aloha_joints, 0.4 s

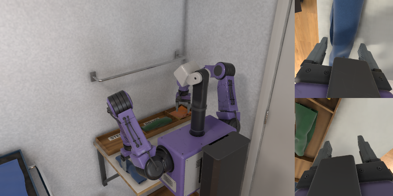R joints 158 17 -1 101 -1 -67 71, 498 -326 152, 0 0 -100, -76 -65 0, 66. L joints 155 10 17 134 -25 -34 51, 362 176 33, 0 0 -100, 1 -100 0, 78. Torso joints 678. Base. Camera -599 695 1001, 74 -50 -45, -57 -82 -3
[2.713, 0.169, 0.295, 2.336, -0.440, -0.585, 0.894, 0.83, 2.756, 0.302, -0.010, 1.765, -0.012, -1.170, 1.244, 0.70, 0.678, 0.000, 0.000, 0.000]

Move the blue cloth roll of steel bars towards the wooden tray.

[2.659, 0.132, 0.282, 2.331, -0.474, -0.510, 0.889, 0.83, 2.757, 0.302, -0.011, 1.765, -0.012, -1.170, 1.244, 0.70, 0.678, 0.000, 0.000, 0.000]
